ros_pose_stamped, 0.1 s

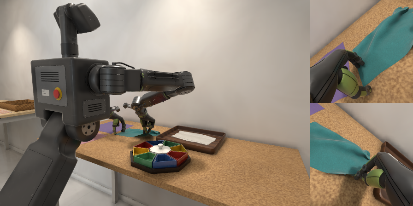R 450 -71 45, 1 5 -100, 100 2 1, 0, tips 13 58 120, 23 44 124, 6 65 123, -10 43 56, -22 42 51. L 436 131 20, 2 -6 -100, -100 1 -2, 56, tips 15 -12 124, 24 -82 125, 6 -82 125, -10 -40 66, -21 -39 60. Base. Camera -447 -693 386, 84 52 -14, 53 -85 1
right_pose: {position: {x: 0.4497, y: -0.0713, z: 0.0446}, orientation: {x: -0.701, y: -0.713, z: -0.020, w: 0.013}}
right_gripper: {position: 0.0000}
right_thumb: {thumb_x: 0.0128, thumb_y: 0.0581, thumb_z: 0.1195}
right_index: {index_x: 0.0234, index_y: 0.0445, index_z: 0.1237}
right_middle: {middle_x: 0.0060, middle_y: 0.0648, middle_z: 0.1231}
right_ring: {ring_x: -0.0100, ring_y: 0.0432, ring_z: 0.0559}
right_little: {little_x: -0.0219, little_y: 0.0419, little_z: 0.0507}
left_pose: {position: {x: 0.4363, y: 0.1308, z: 0.0201}, orientation: {x: 0.703, y: -0.711, z: 0.025, w: 0.014}}
left_gripper: {position: 0.0556}
left_thumb: {thumb_x: 0.0149, thumb_y: -0.0116, thumb_z: 0.1243}
left_index: {index_x: 0.0238, index_y: -0.0820, index_z: 0.1254}
left_middle: {middle_x: 0.0063, middle_y: -0.0825, middle_z: 0.1254}
left_ring: {ring_x: -0.0097, ring_y: -0.0399, ring_z: 0.0660}
left_little: {little_x: -0.0211, little_y: -0.0390, little_z: 0.0596}
base: {forward: 0.0000, left: 0.0000, turn_left: 0.000}

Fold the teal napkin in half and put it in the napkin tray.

right_pose: {position: {x: 0.4497, y: -0.0713, z: 0.0445}, orientation: {x: -0.701, y: -0.713, z: -0.020, w: 0.013}}
right_thumb: {thumb_x: 0.0197, thumb_y: 0.0794, thumb_z: 0.1061}
right_index: {index_x: 0.0170, index_y: 0.0299, index_z: 0.1159}
right_middle: {middle_x: 0.0052, middle_y: 0.0550, middle_z: 0.1192}
right_ring: {ring_x: -0.0098, ring_y: 0.0435, ring_z: 0.0556}
right_little: {little_x: -0.0216, little_y: 0.0419, little_z: 0.0506}
left_pose: {position: {x: 0.4372, y: 0.1310, z: 0.0181}, orientation: {x: 0.703, y: -0.711, z: 0.025, w: 0.014}}
left_gripper: {position: 0.0561}
left_thumb: {thumb_x: 0.0152, thumb_y: -0.0112, thumb_z: 0.1249}
left_index: {index_x: 0.0238, index_y: -0.0821, index_z: 0.1254}
left_middle: {middle_x: 0.0063, middle_y: -0.0823, middle_z: 0.1253}
left_little: {little_x: -0.0208, little_y: -0.0390, little_z: 0.0598}
base: {forward: 0.0001, left: -0.0003, turn_left: 0.000}
